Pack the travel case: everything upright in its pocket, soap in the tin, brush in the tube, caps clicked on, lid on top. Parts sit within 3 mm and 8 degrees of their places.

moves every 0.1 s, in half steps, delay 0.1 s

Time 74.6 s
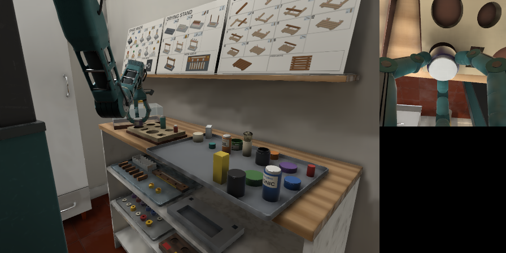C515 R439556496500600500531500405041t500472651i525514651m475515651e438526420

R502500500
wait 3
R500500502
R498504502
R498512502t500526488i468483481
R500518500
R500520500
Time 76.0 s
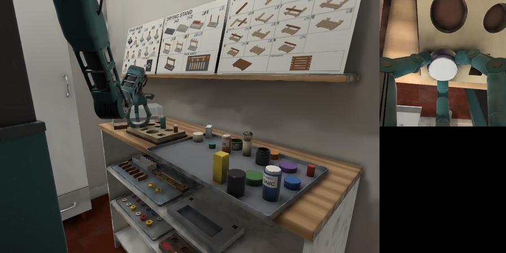C515 R439562496500600500531500405041t500472651i525514651m475515651e438526418

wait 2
Rt500514495i483491493m518490493
Rt500501500i499500500m501500500
Rt500499500i501500500m499500500
Rt500499500i501501500m499501500
Rt500498500i501501500m499501500
Ri502501500m498501500
Rt500490500i508505500m492505500
Rt500482500i515509500m485509500
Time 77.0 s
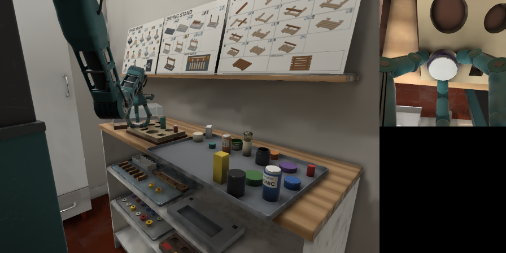C515 R439562496500600500531500405047t500469652i528516652m472516652e438527418

Rt500474500i522513500m478513500
Rt500477500i526515499m474515499
Rt500488500i525514498m485508500
Rt500497500i519511497m496502500
Ri503502500m503498501
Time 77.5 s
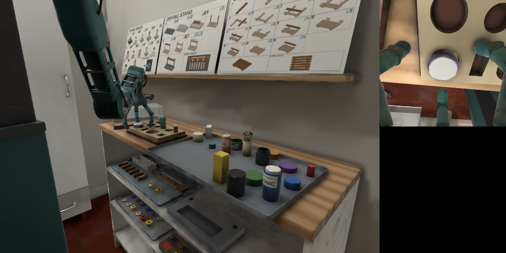C515 R439562496500600500531500405111t500440652i558534651m445532652e438527418

Ri492496502
Ri489494502
Rm501499500
Ri494496501
Ri495497501
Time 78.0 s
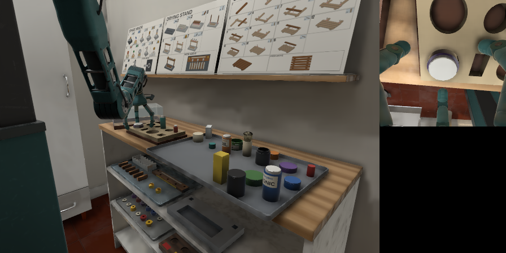C515 R439562496500600500531500405103t500441652i553530652m449530653e438527418

hold
hold
Ri497498501
hold
hold
hold
R500502500
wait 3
R500498500
R500494500i497498500
R505486493502500502500i498499500
R516476480502504500500i501501499
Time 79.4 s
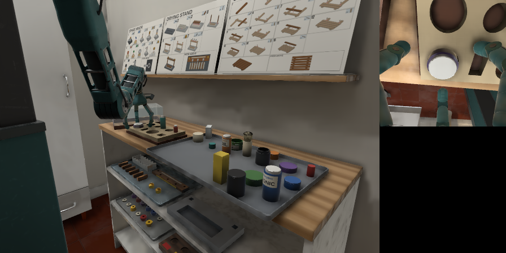C515 R439561496500600500531500405100t500441652i549528653m449530653e438527418

R531466463502508500500
R548454448502510498500i502501500
R564450436500512498500
R577454432500514498500
R585462432500514498500
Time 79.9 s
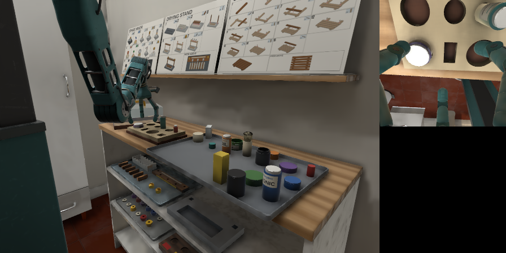C515 R450550484501600502524502403101t500441652i551529653m449530653e442529411

R591470433500514498500
R596480438500512500500
R602488441500512500500
R603498445498512500500
R605504447498514498500
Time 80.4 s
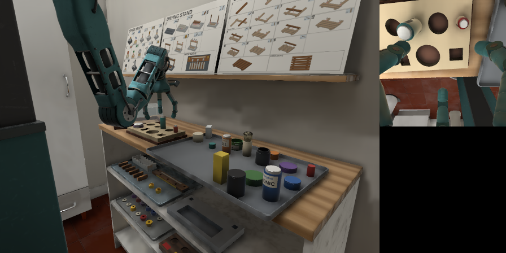C515 R475544468501600504512503401101t500441652i551529653m449530653e449529405

R604510451498512498500
R604516453500512498500
R603520457500512500500
R603522459500512500500
R602522461498510498500
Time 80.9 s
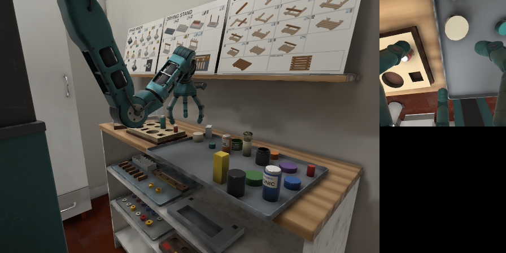C515 R501548455501600503501503400101t500441652i551529653m449530653e459528402

R600524463498510498500
R600526463500510500500
R600528461500512500500
R599528457498514500500
R594528454498514500500
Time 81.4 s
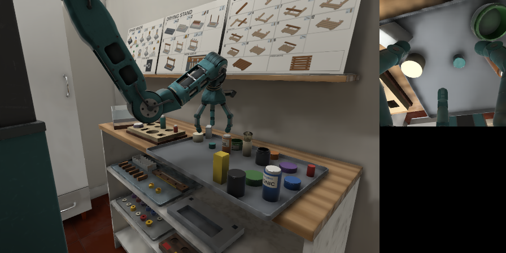C515 R528555445501600503491503400101t500441652i551529653m449530653e472523401

R576526459500512500500
R555520465500510498500
R532512479498508498500
R514504490
hold
